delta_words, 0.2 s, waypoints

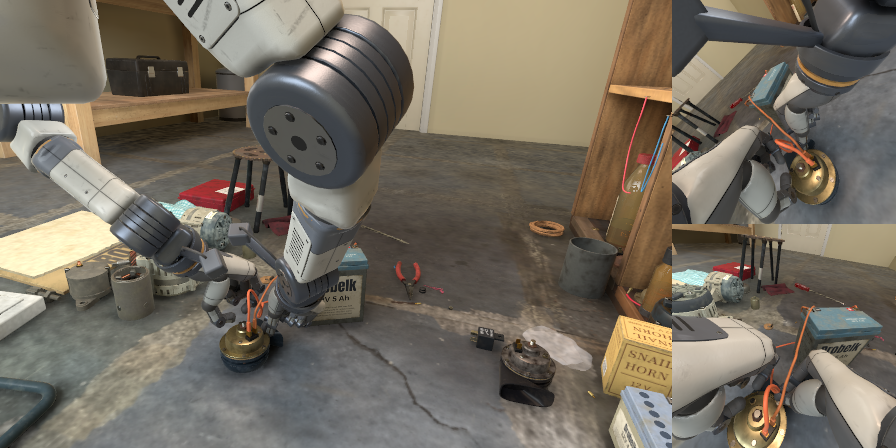R -94 399 542, -46 88 11, 32 6 95, 0, tips 8 48 123, 18 45 124, 6 44 69, -10 41 62, -21 40 56. L -141 379 534, 4 100 5, -60 6 -80, 5, tips 18 -33 107, 18 -62 108, 6 -43 74, -10 -40 66, -21 -39 60. Camera 441, 1 37 93, 100 -4 0

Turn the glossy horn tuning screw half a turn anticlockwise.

R down 5 near 3 tipaway 0t507507499i500495498m500500499r500500499l500500500 L right 3 down 4 near 1 ccw 4 open 1t500500500i500500500m500500499r500500499l500500500
